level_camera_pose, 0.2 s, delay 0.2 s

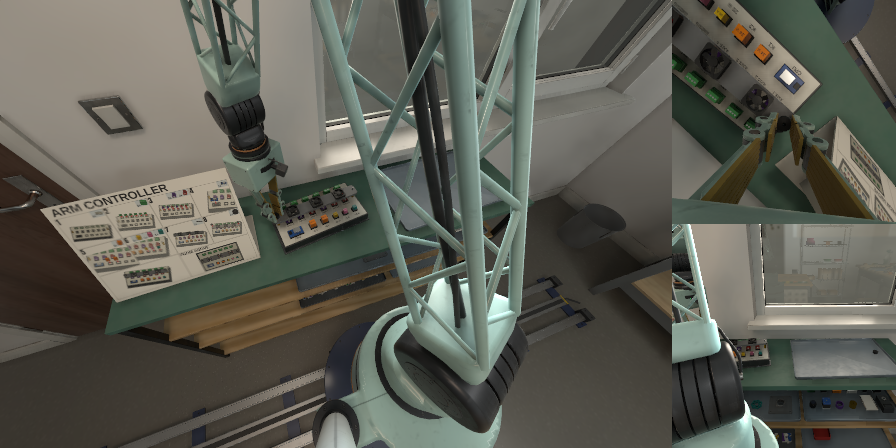R -199 571 449, 0 100 0, -49 0 -87, 22. Base. Camera 1495, 0 82 58, 100 0 0
R450643362500600500451500413022 B500500500

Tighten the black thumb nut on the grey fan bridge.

R450643362500600500451500413037
